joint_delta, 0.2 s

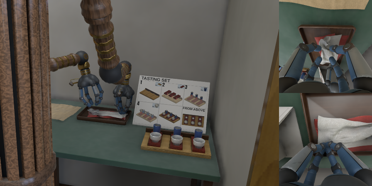R joints 4 30 -10 58 5 -88 -40, 753 -226 28, 0 0 -100, 71 70 0, 0, tips 0 -8 179, 11 0 180, 0 7 181, -11 -1 180. L joints -10 28 -13 67 24 -91 -110, 695 -54 84, -6 -31 -95, 68 69 -26, 44, tips 0 32 179, 32 0 179, 0 -31 179, -32 0 179. Torso joints 560. Base. Camera -776 -558 617, 95 14 -28, 17 -98 6

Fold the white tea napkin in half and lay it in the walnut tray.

R500501500495500503500500t500530479i458500465m500457466r542500466 L470503512498443503563501t500500500i500500500m500499501r500500500 B500500500
